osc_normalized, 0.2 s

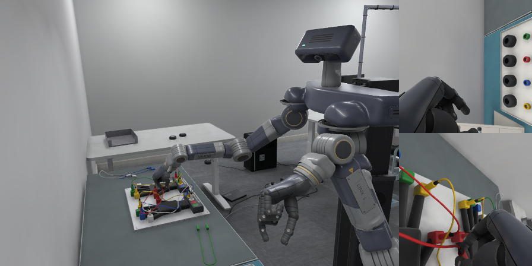R 674 -298 852, -9 -33 -94, 96 -29 1, 0, tips 15 36 124, 17 57 125, 7 45 63, -10 43 56, -22 41 51. L 321 445 1073, 20 61 -77, -95 31 0, 12, tips 15 -28 125, 15 -67 126, 6 -44 74, -10 -40 66, -22 -39 59. Base. Camera 463 993 1451, 2 -97 -25, -100 -1 -4

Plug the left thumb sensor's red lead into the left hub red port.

[0.028, 0.186, 0.162, 0.103, -0.042, -0.065, 1.00, -0.006, -0.044, 0.023, -0.006, 0.041, 0.024, 0.000, 0.000, 0.000, 0.000, 0.000, 0.000, 0.000, 0.000, 0.000, 0.000, 0.000, 0.000, 0.000, 0.000, 0.000, 0.75, 0.000, 0.000, 0.000, 0.000, 0.000, 0.000, 0.000, 0.000, 0.000, 0.000, 0.000, 0.000, 0.000, 0.000, 0.000, 0.000, 0.000, 0.000]
